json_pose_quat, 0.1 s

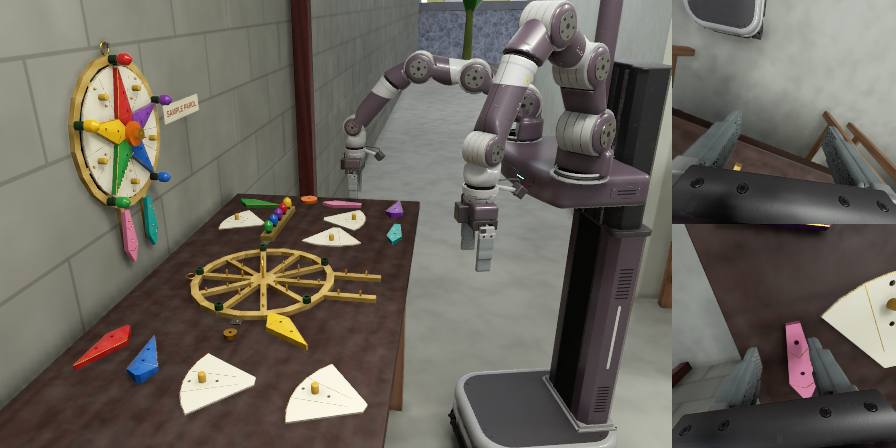R 540 -349 49, 0 0 -100, 31 95 0, 55. L 364 379 147, 0 0 -100, 0 100 0, 94. Base. Camera 716 1399 642, -6 -93 -37, -100 7 -2
{"right": {"position": [0.540, -0.349, 0.049], "rotation": [0.001, -0.155, -0.988, -0.001], "gripper": 0.055}, "left": {"position": [0.364, 0.379, 0.147], "rotation": [0.001, 0.000, -1.000, 0.000], "gripper": 0.094}, "base": [0.000, 0.000, 0.000]}

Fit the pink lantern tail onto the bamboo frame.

{"right": {"position": [0.568, -0.345, 0.064], "rotation": [0.002, -0.155, -0.988, 0.000]}, "left": {"position": [0.363, 0.380, 0.147]}}
